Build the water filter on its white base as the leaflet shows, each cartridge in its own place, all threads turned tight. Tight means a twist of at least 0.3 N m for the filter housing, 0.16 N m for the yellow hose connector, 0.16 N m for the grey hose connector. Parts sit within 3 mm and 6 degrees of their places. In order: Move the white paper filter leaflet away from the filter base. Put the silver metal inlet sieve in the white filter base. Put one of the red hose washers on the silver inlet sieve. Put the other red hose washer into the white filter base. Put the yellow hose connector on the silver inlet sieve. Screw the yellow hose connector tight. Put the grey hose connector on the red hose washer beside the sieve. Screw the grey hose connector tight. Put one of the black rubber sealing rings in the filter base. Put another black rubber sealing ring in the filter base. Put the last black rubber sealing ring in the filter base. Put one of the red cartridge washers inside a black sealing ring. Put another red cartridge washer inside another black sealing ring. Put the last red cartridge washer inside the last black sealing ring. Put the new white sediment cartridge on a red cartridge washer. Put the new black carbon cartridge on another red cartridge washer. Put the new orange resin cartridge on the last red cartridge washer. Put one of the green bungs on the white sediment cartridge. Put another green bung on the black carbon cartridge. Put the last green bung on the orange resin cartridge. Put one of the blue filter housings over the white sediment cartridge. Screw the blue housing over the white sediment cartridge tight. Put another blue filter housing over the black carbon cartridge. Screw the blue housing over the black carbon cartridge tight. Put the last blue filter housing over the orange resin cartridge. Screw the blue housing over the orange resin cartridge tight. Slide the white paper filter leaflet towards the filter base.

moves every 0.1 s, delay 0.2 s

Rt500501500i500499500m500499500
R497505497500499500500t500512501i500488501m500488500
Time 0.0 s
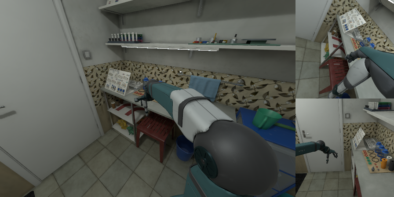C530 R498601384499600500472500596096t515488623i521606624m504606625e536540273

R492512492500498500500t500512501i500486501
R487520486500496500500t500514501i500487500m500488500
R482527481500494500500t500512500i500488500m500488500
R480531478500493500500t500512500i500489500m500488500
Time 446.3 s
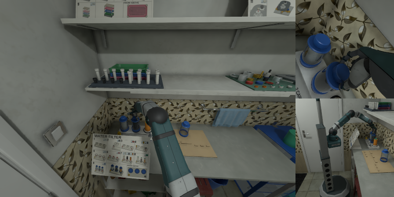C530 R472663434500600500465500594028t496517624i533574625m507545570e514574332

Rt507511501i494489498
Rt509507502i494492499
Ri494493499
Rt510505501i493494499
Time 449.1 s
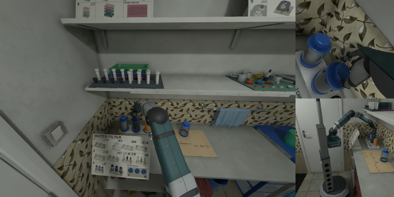C530 R472663434500600500465500594022t499521624i529571625m507545570e514574332

Rt513508499i491492498
Rt511510499
Rt505499500i497501500
Rt502496500i499504500
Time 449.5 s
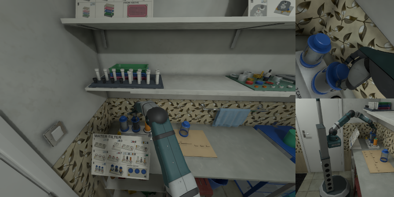C530 R472663434500600500465500594029t511516625i516575625m507545570e514574332

Rt500496500i502503500
Rt492499500i508501500
Rt484503500i516497500
Rt480508499i519492500
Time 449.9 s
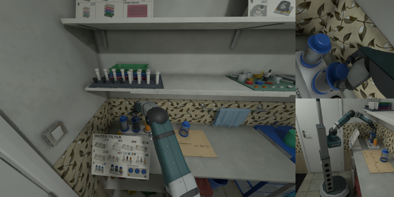C530 R472663434500600500465500594034t513513625i516579625m507545570e514574332

Rt486510499i514491500
Rt495510500i505491500
Rt503511501i497490499
Rt507511501i494489498
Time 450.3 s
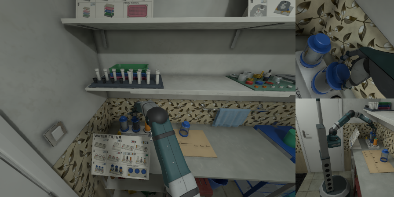C530 R472663434500600500465500594022t492520624i537571625m507545570e514574332

Rt508508501i494492498
Rt509506501
Rt510505500i493494498
Rt512505500i491495498
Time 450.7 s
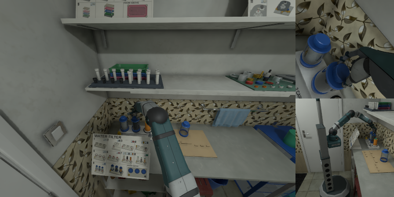C530 R472663434500600500465500594017t494524624i535568625m507545570e514574332

Rt513504500i489495499
Rt514505499i489495498
Rt515507499i490493498
Rt514508499i492492498
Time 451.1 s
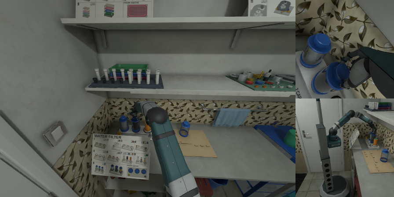C530 R472663434500600500465500594024t500519624i527572626m507545570e514574332

Rt512509499i494491499
Rt506500500i496500500
Rt503497500i498503500
Rt501496500i499504500
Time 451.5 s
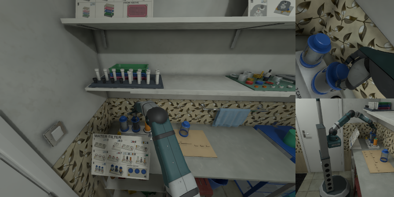C530 R472663434500600500465500594029t512516625i516576625m507545570e514574332

R501500500t496498500i505502500
Rt487501500i513498500
Rt481507500i519493500
Rt482509499i517491500
